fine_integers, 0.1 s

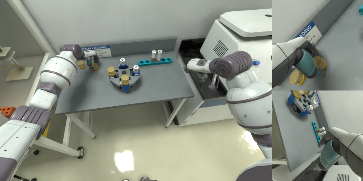R 591 -361 966, 27 -32 -91, 77 64 0, 42, tips 21 16 153, 21 100 155, 8 55 93. L 882 279 798, 1 1 -100, -94 33 -1, 43, tips 21 -25 153, 34 -89 155, 9 -88 154. Base. Camera 143 -5 1499, 56 -4 -83, -6 -100 0
59135,-36122,96610,11581,24734,-2541,4156,2142,1557,15319,2113,10039,15477,833,5466,9266,88219,27881,79794,-18070,25537,28,4330,2135,-2485,15334,3364,-8874,15466,915,-8835,15419,0,0,0

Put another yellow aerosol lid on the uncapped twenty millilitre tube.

59143,-36134,96612,11581,24732,-2540,4186,2157,1532,15319,2108,10061,15477,809,5423,9217,88223,27886,80248,-18238,25417,28,2759,2238,-4006,15050,3268,-8038,15272,898,-8258,15237,-6,-11,-1
